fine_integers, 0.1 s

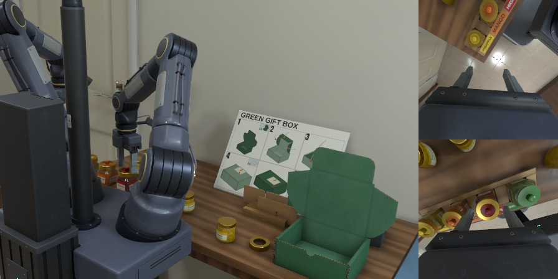R 305 182 113, 0 0 -100, -25 -97 0, 70. L 230 400 241, 0 0 -100, -89 -45 0, 70. Base. Camera -708 -857 686, 78 54 -31, 58 -81 4
30479,18193,11341,31172,-3896,-40,6961,23039,40047,24118,-26757,16448,-21,7017,0,0,0

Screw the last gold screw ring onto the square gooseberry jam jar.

30575,16182,14774,31301,-2532,-54,7561,23035,40020,24129,-26747,16441,-13,7017,0,3,-1
